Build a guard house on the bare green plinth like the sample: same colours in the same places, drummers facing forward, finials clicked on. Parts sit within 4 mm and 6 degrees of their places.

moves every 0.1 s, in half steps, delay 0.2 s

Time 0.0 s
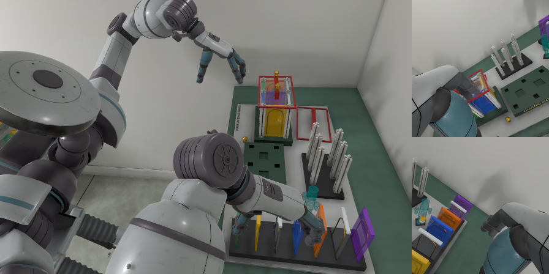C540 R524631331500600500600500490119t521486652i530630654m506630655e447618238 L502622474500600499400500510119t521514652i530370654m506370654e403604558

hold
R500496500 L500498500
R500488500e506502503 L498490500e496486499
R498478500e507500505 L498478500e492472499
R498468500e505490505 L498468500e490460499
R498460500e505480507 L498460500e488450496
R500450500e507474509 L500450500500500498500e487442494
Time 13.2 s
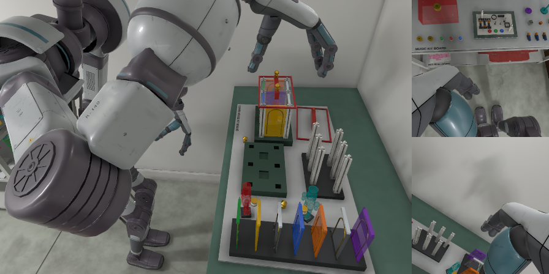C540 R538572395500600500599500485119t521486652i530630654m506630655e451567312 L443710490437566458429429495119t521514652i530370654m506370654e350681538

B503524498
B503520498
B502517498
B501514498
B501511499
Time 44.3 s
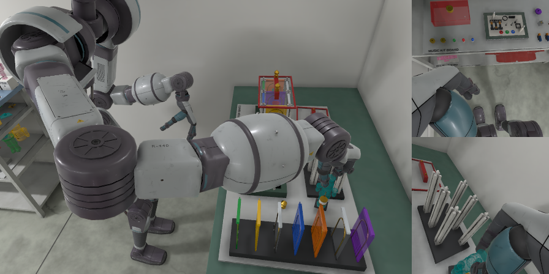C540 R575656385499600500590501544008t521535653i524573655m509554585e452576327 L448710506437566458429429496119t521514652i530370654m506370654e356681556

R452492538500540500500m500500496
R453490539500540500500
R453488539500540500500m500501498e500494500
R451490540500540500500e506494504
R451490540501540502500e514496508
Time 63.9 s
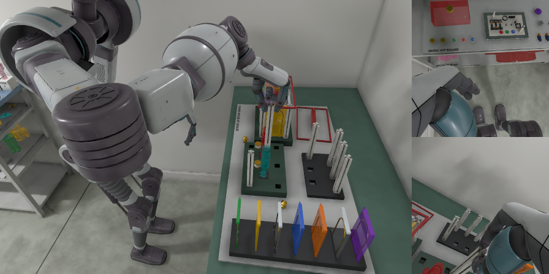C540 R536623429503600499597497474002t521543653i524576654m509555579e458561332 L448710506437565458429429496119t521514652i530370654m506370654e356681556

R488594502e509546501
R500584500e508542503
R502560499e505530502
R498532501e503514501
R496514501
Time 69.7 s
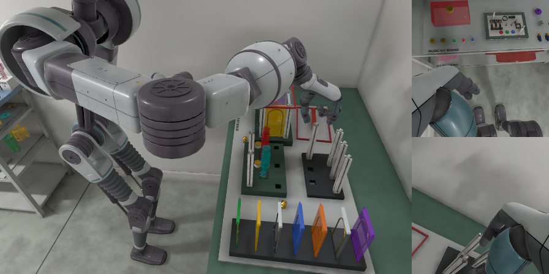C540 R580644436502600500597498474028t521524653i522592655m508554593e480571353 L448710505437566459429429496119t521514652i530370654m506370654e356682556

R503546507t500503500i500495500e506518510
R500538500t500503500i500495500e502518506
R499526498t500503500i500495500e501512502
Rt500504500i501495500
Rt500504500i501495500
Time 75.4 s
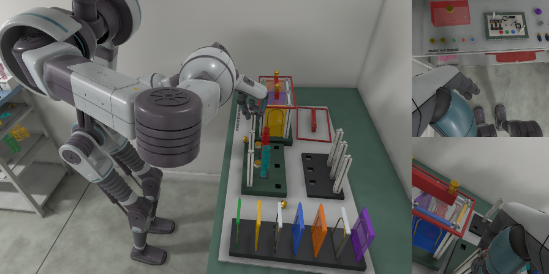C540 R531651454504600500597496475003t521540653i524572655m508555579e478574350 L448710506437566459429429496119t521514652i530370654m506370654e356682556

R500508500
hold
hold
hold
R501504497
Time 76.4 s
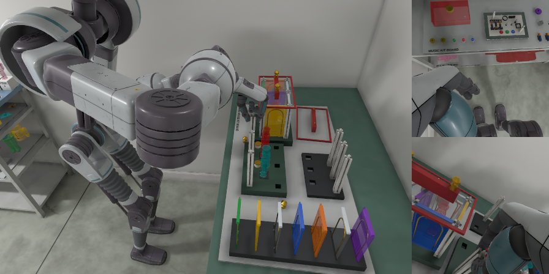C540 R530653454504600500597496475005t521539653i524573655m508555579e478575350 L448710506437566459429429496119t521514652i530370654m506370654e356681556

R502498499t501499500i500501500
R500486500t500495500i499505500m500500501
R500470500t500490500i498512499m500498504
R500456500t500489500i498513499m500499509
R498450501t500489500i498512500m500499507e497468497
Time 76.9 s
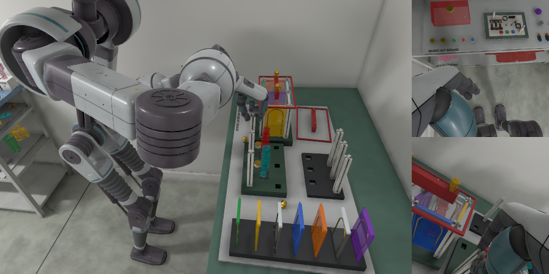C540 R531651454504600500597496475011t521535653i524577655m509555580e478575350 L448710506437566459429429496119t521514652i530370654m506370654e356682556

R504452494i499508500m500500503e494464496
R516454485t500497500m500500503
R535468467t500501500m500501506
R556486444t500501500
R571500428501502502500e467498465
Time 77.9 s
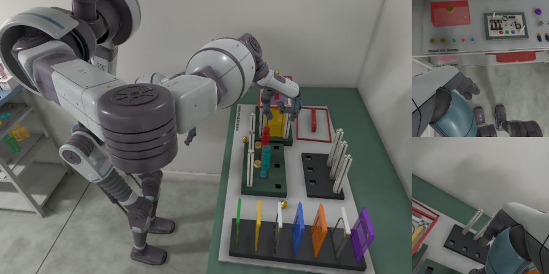C540 R552638433503600500597497475029t521524653i522593654m509554593e468566341 L448710505437566458429429496119t521514652i530370654m506370654e356681556

R574504425e489506489
R575502426e493504494
R576502426e497504499
R576500426500502500500e501504502
R573502427e506506504
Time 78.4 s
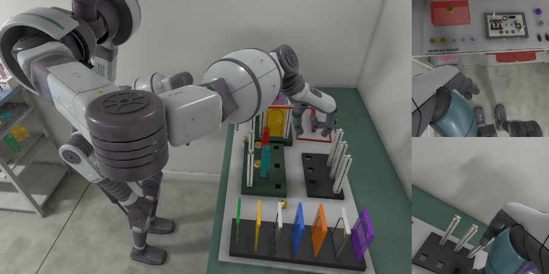C540 R571639414502600500597498475029t521524653i522593654m509554593e465567337 L448710505437566459429429496119t521514652i530370654m506370654e356682556

R572506430e508508505
R563510440e509510507
R544516458e507512506
R524520478e507510506
R508514493
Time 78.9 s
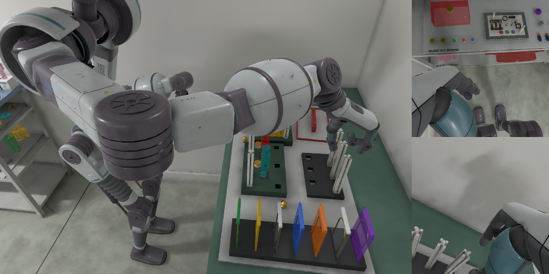C540 R589640396501600500597499474029t521524653i522593654m509554593e467569339 L448710505437566459429429496119t521514652i530370654m506370654e356682556

hold
hold
hold
hold
R505510513t500501500i500499500
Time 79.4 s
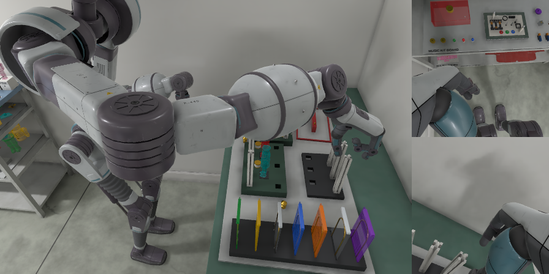C540 R591642394502600500597498474029t521524653i522593654m509554593e468570339 L448710506437566459429429496119t521514652i530370654m506370654e356681556

R508522527t500505500i500496500
R508534527
R506540517t500504500i500496500
R502544506t500503500i500496500
R500542500t500503500i500496500
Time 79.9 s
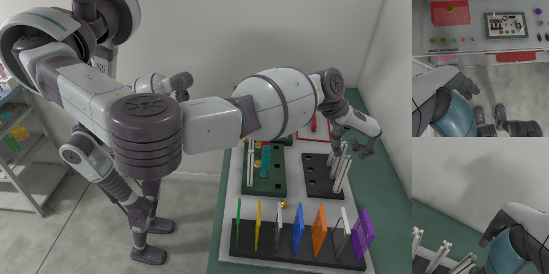C540 R593647399502600500597498474023t521528653i522590654m509554593e470572342 L448710506437566459429429496119t521514652i530370654m506370654e356681556

R499524498t500503500i501496500
R500508500t500503500i501496500
Rt500504500i500496500
Ri500496500
Rt500504500i500496500
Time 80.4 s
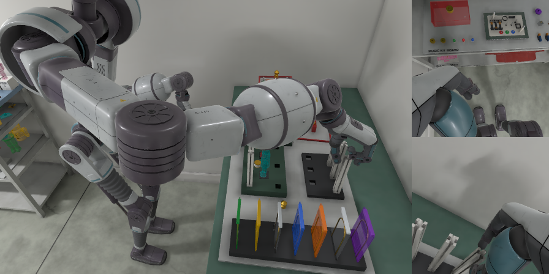C540 R593654399502600500597498474017t522532653i523584655m509554593e471576343 L448710505437566459429429496119t521514652i530370654m506370654e356681556

Rt500504500i501496500
Rt500504500i501496500
Rt499504500i500496500
Rt500504500i500496500
Rt500504500i500496500
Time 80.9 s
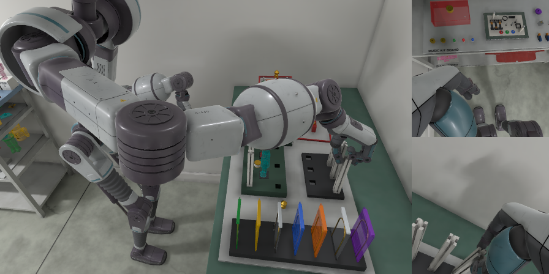C540 R593654399502600500597498474008t522538653i524578655m509554593e471576343 L448710506437566459429429496119t521514652i530370654m506370654e356681556

Rt500501500i500499500
Rt501506498i501494498m500500498
Rt501511496i502489496m500499496
R500498500t501514495i502486495
R500496500m500500496e503490501
R500480500500498500500t501514496m500500496
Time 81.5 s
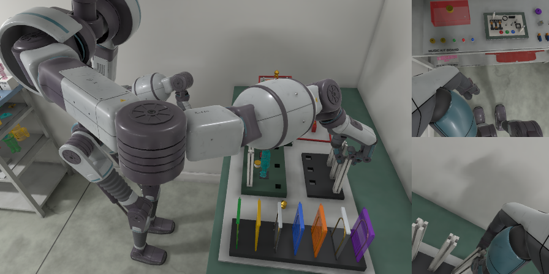C540 R593654399502600500597498474003t522541653i524574654m509554591e471576343 L448710506437566459429429496119t521514652i530370654m506370654e356681556

R498464501500494500500m500500496
R490458502500482500500m500500496
R477468502500470500500
R465480503500464500500m500500496
R458488503500462500500e462490468
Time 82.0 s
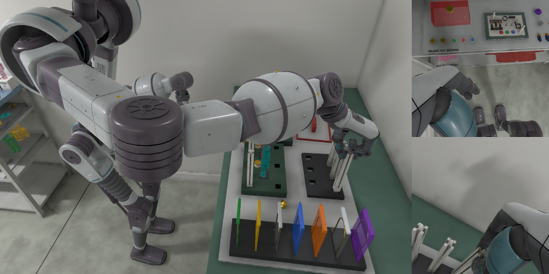C540 R592648399503600500598497480002t521541652i524574654m509554585e469573341 L448710506437566458429429496119t521514652i530370654m506370654e356682556

R456494504501460502500m500500497e463492469
R458494503501460502500t502513496m500501498e463496471
R456496504503460501500e463500471
R457494506503460501500e464500473
R456496504503460501500e467502476
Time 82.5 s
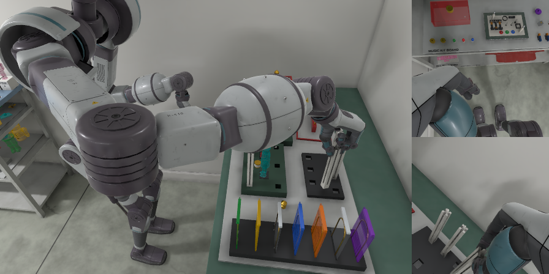C540 R582645400502600500599498515002t521542652i524574654m509555580e460571333 L448710506437566458429429496119t521514652i530370654m506370654e356681556

R456496504503462501500
R456496504501462502500
R455496506501460502500
R457496506501460502500
R457494506503460501500
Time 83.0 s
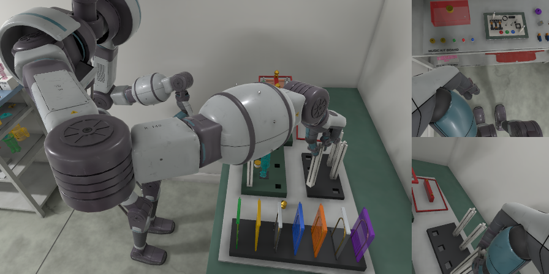C540 R570644401503600501588497548002t521542652i524574654m509555579e452572327 L448710506437566458429429496119t521514652i530370654m506370654e356682556

R456496504501460502500
R455496505501460502500e486508492
R457496506501462502500
R457496506501462502500
R455498506501460504500
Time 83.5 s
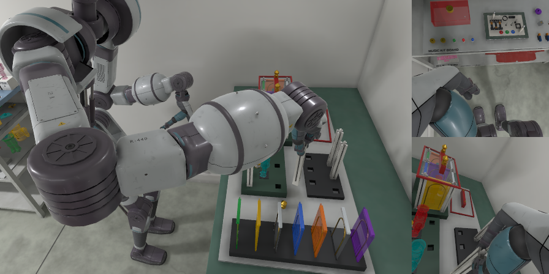C540 R559642403502600502565497576002t521542652i524574654m509555579e446575324 L448710506437566458429429496119t521514652i530370654m506370654e356682556

R457498506501460502500
R465510503501464502500
R475524503501468502500t503513496i502487496m500501499e508512505
R488522502501478504500
hold
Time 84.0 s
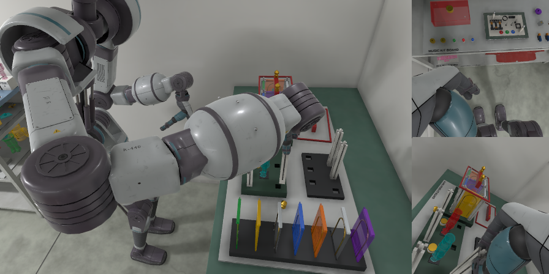C540 R548642404502600503535497594002t521542652i524574654m509555579e444579323 L448710506437566458429429496119t521514652i530370654m506370654e356681556

hold
hold
hold
R499504498
R503510497
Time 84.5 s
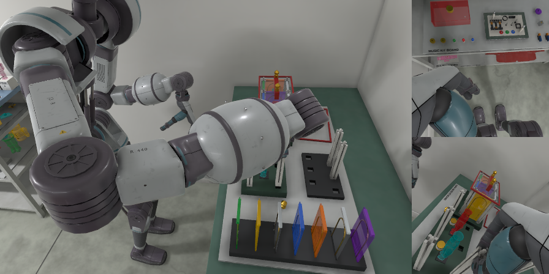C540 R546645404500600503526497597003t521542652i524574654m509556579e446580323 L448710506437566459429429496119t521514652i530370654m506370654e356681556

R503514497503500501500
R502512499
R500510500
R500510500
R500512500
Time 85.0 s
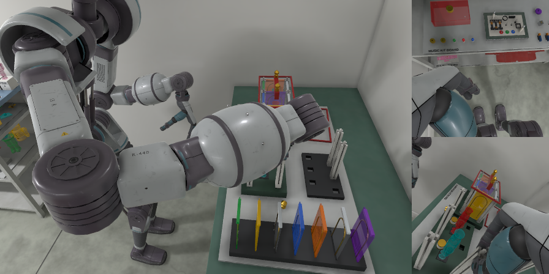C540 R547647404499600504526496596003t521542652i524574654m509556579e446581324 L448710506437566459429429496119t521514652i530370654m506370654e356681556

R500512500
R500512500
R500512500499500498500
R500510500
R500510500
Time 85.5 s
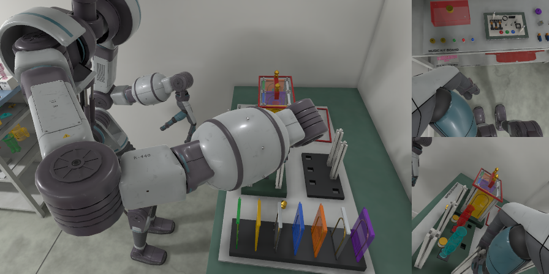C540 R547650404499600504526496596002t522542652i524574654m509556579e446583324 L448710506437566459429429496119t521514652i530370654m506370654e356681556

R500512500
R500510500
hold
hold
Rt501507498i501493498
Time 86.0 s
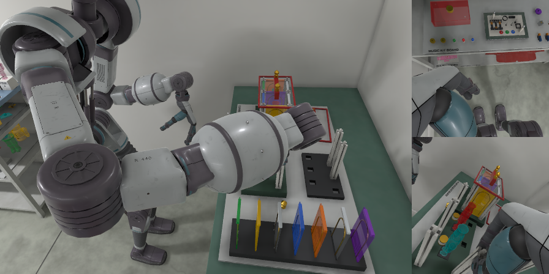C540 R547653404500600504526496596003t522542652i524574654m509556579e446584324 L448710506437566459429429496119t521514652i530370654m506370654e356681556

R500502500t500499500i500499500
Ri500501500
hold
Rt501500500i500501500
R500494500t500499500i500501500
R500476500t500495500i499505500m500500501
R500458500t500490500i499510500m500501504e499478498
R500446500t500488500i498512500m500498508e499472498
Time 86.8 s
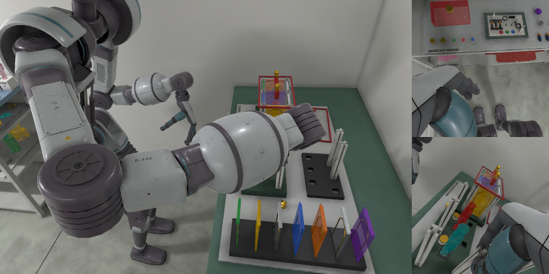C540 R547653404500600504526496597006t522539653i524576655m509556579e446584324 L448710506437566459429429496119t521514652i530370654m506370654e356681556

R500444500500502500500t500489500i499511500m500498510
R509456501500516500500m500498509
R522466502500530500500
R534482504501536502500t500499501m500500503
R541494506500538500500e508482503
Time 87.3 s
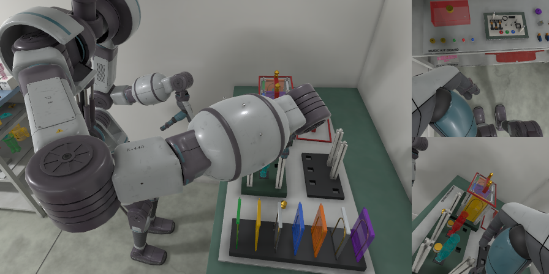C540 R547640404501600504530496595027t521525653i522591655m509554590e445578323 L448710506437566458429429496119t521514652i530370654m506370654e356681556

R543504505500540500500e510480505
R543502505499540498500
R543500505499538498500
R543500505499538498500
R543504505499540498500
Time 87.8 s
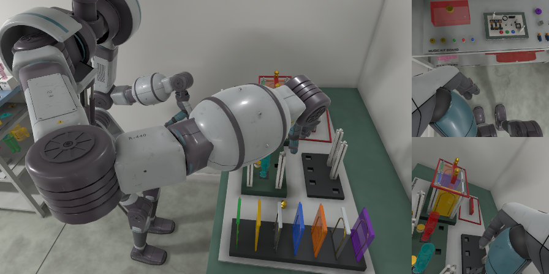C540 R558638405501600504561497579028t521524654i522592655m509554592e447574324 L448710506437566459429429496119t521514652i530370654m506370654e356682556

R543504507499540498500
R543502505497540499500e526478518
R543502505497538499500e529478521
R543500505499538498500e530482523
R543502505499540498500
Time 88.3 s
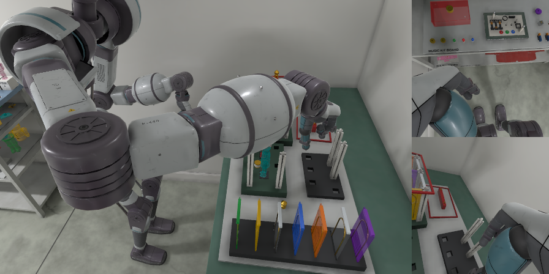C540 R569639406501600503585497552028t521524654i522592655m509554592e453570328 L448710506437566459429429496119t521514652i530370654m506370654e356682556

R545502504497540499500
R543506505497540499500
R543504505497540499500
R545502504497540499500
R545502506497540499500e545494540
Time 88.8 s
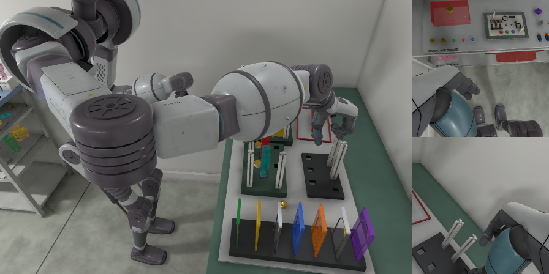C540 R581639408502600502598498519028t521524654i522592655m509554592e462567335 L448710506437566459429429496119t521514652i530370654m506370654e356681556

R543506505497538499500e544494541
R536514503498538501500e541500540
R527520503498534501500
R514520503497522499500
hold
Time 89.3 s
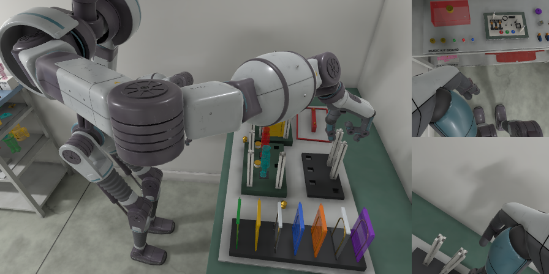C540 R592640409502600501599498483028t521524654i522592655m509554592e472566344 L448710506437566459429429496119t521514652i530370654m506370654e356682556

hold
hold
hold
hold
hold
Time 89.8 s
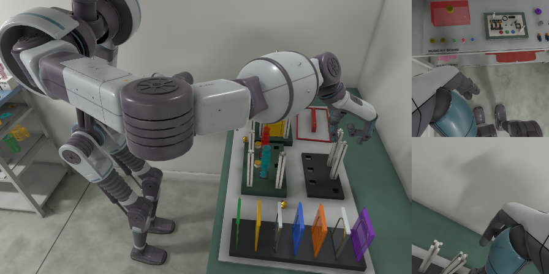C540 R593642409503600499597497474028t521524654i522592655m509554592e475567347 L448710506437566459429429496119t521514652i530370654m506370654e356682556

hold
R503510514t500505500i500497500
R507520525t500506500i500496500
R507534525t500506499i500496500
R506540517t500505499i500496500
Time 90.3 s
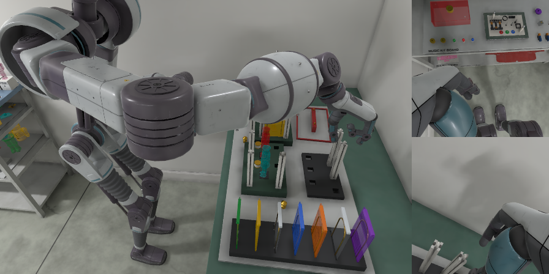C540 R594643410503600499597497474027t521525654i522592655m509554592e476568348 L448710505437566459429429496119t521514652i530370654m506370654e356682556

R503544507t500504500i501496500e508516510
R500542500i501496500
R501524497t499503500i500496500
Rt500504500i500496500
Rt500504500i500496500
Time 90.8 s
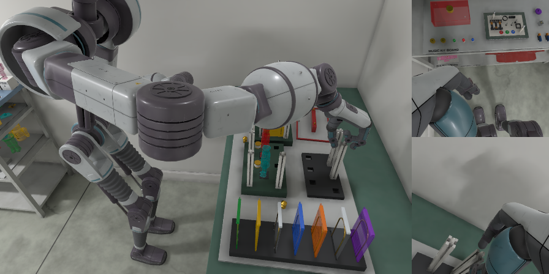C540 R595653414502600499597498474016t522533653i523585655m509554592e479572351 L448710506437566459429429496119t521514652i530370654m506370654e356681556

Rt500504500i500496500
Rt500504500i501496500
Rt500504500i501496500
Rt500504500i501496500
Rt500504500i500496500
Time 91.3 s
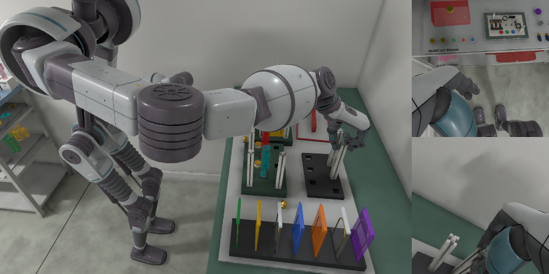C540 R595654414503600499597497474007t522539653i523579655m509554592e479573351 L448710506437566459429429496119t521514652i530370654m506370654e356681556

Rt500501499i500499499
Rt501507498i501493498m500500498
Rt501513496i502488496m500499496
R500498500t501514496i502486496
R500494500t501514496m500500496
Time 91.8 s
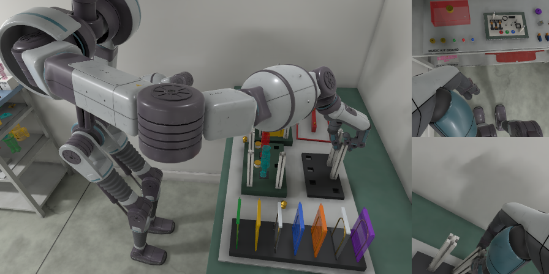C540 R595654414502600499597497474003t522541653i524576654m509554592e479573351 L448710506437566459429429496119t521514652i530370654m506370654e356681556

R498478501m500500496
R494462502m500500496
R469456510m500500496e485474484
R438464517e475472473
R412474523m500500496e467478463
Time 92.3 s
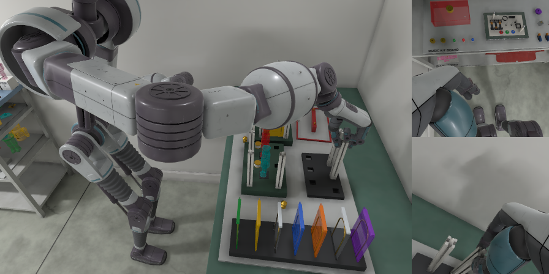C540 R595650414503600499597497474001t521542653i524575654m509553585e478571351 L448710506437566459429429496119t521514652i530370654m506370654e356681556

R399484528e464486462
R392488531e465490464
R394486532m500502498e467488470
R394488532e471490475
R400490530e474490478
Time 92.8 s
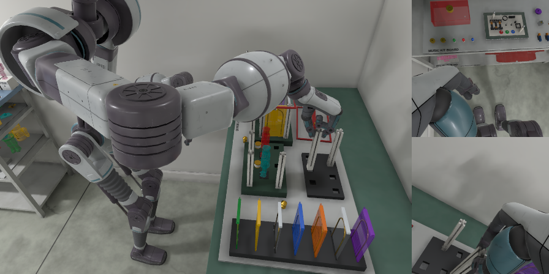C540 R572643420504600499597496474001t521542653i524575654m509554580e470566342 L448710506437566458429429496119t521514652i530370654m506370654e356682556

R425508522e484500487
R454524513
R481520505
R494512502
hold
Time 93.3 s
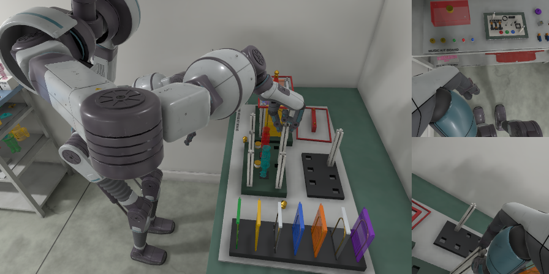C540 R551643426504600499597496474002t521542653i524575654m509556579e464566337 L448710506437566458429429496119t521514652i530370654m506370654e356681556

hold
hold
hold
R498500501
R499500503500502500500
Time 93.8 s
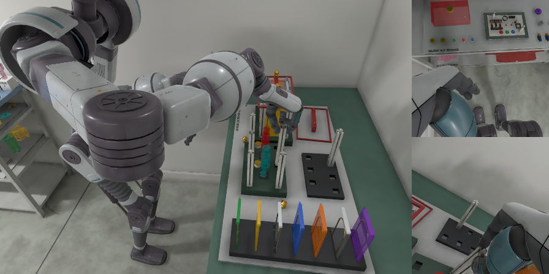C540 R550645427502600499597497474002t521542653i524575654m509556579e464567337 L448710506437566459429429496119t521514652i530370654m506370654e356681556

R497500503
R497502503500502500500
R498508501
R500510500
R500512500
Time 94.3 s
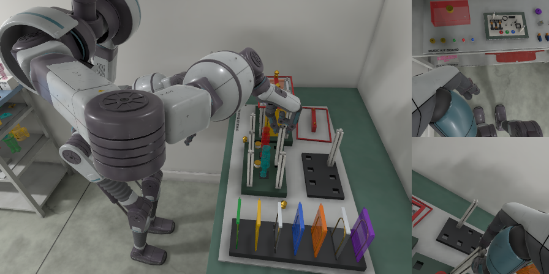C540 R549645427502600499596497473002t521542653i524575654m509556579e464567337 L448710506437566459429429496119t521514652i530370654m506370654e356681556

R500512500
R500512500
R500512500
R500516500
R500520500
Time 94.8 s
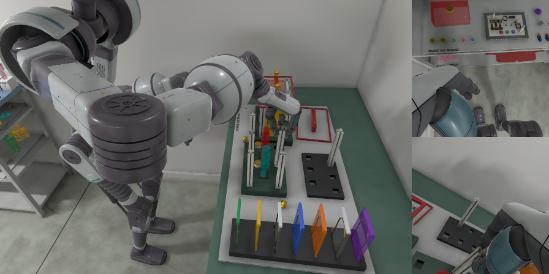C540 R550648427503600499596497473002t521543653i524575654m509556579e465568337 L448710506437566459429429496119t521514652i530370654m506370654e356681556

R500500500
hold
Rt504513496
hold
hold
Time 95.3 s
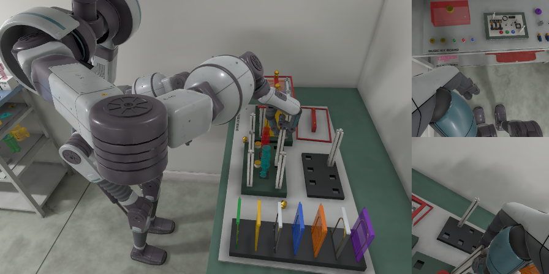C540 R550648427502600499596497473001t521543653i524575654m509556579e465569337 L448710506437566459429429496119t521514652i530370654m506370654e356681556

hold
R500500500500498500500
R500500500500492500500
R499502498500490500500
R499506498
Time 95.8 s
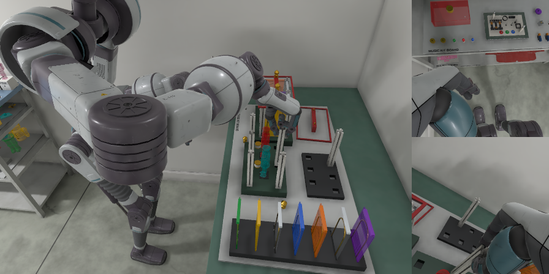C540 R550648427502600499597497474002t522543653i524575654m509556579e465569337 L448710506437566459429429496119t521514652i530370654m506370654e356681556

R500510500
R501512502
R501512502
R498516501
R497520499
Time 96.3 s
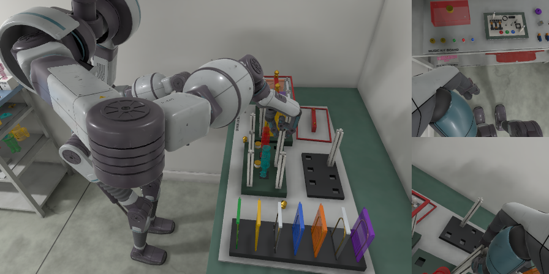C540 R550649427503600499597497478002t522543653i524575654m509556579e464570336 L448710506437566459429429496119t521514652i530370654m506370654e356681556

R502500499
R502500499
R502496499
hold
R498498501
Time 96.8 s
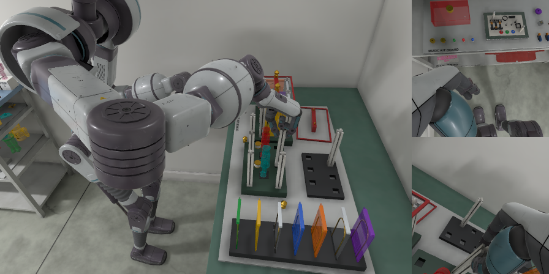C540 R550650427502600499597497478002t523543653i524576655m509556579e464571336 L448710506437566459429429496119t521514652i530370654m506370654e356681556

hold
R498498501
R500488500t501512496i502486495
R500480500
R500484500
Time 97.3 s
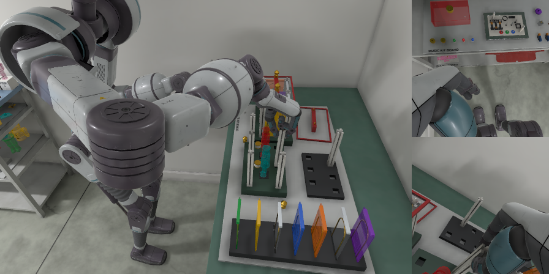C540 R549649427502600499597497478002t523543653i524576655m509556579e464570336 L448710506437566459429429496119t521514652i530370654m506370654e356681556

hold
R500498500
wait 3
R499502498501498502500
R499502498501496504500
R499504498
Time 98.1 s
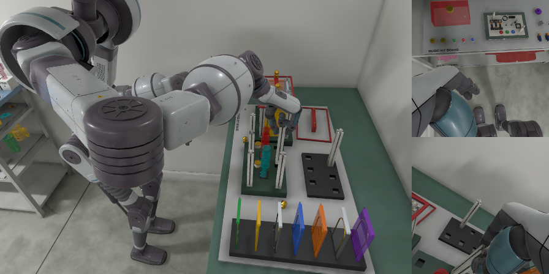C540 R549646427502600499597497478002t522542653i524575654m509556579e463569336 L448710506437566459429429496119t521514652i530370654m506370654e356681556

R500508500
R500512500
R500512500
R500512500
R500512500e500500500
